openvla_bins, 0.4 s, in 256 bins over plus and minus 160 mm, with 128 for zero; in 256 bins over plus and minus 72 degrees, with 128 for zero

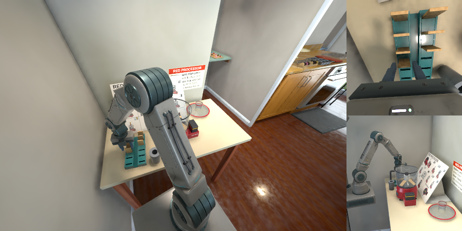R -277 194 699, 0 75 66, 97 -15 17, 44. Base. Camera 684, 0 -75 -66

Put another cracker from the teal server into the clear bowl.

128 128 128 128 127 127 75 128 128 128
